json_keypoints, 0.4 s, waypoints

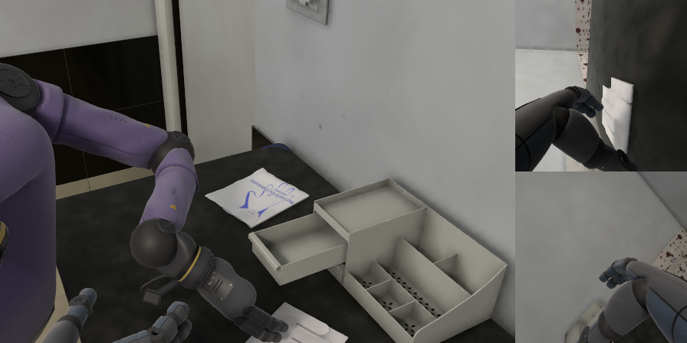R 512 -78 1063, 10 99 -6, 99 -10 10, 83, tips 17 -11 104, 26 92 107, 7 92 107. L 552 200 798, 40 58 -71, -83 56 -1, 83, tips 29 10 104, 26 -90 107, 7 -90 107. Camera 728 -387 1435, -25 82 -52, 96 29 1
{"right": {"points": [499.1, -196.7, 1069.9, 460.9, -72.5, 1057.9, 562.5, -82.7, 1068.0], "thumb": [16.7, -10.8, 104.2], "index": [26.3, 91.7, 106.6], "middle": [7.2, 91.7, 106.6]}, "left": {"points": [503.8, 129.8, 882.7, 509.7, 228.5, 797.6, 594.6, 170.9, 798.5], "thumb": [28.6, 9.9, 104.2], "index": [26.3, -89.8, 106.7], "middle": [7.2, -89.8, 106.7]}}

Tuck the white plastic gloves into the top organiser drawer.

{"right": {"points": [498.8, -196.6, 1070.1, 460.6, -72.4, 1058.2, 562.2, -82.6, 1068.4]}, "left": {"points": [508.0, 133.6, 853.4, 514.2, 232.2, 768.2, 599.0, 174.4, 769.3], "thumb": [28.8, 9.9, 104.2], "index": [26.3, -89.6, 106.8], "middle": [7.2, -90.1, 106.8]}}
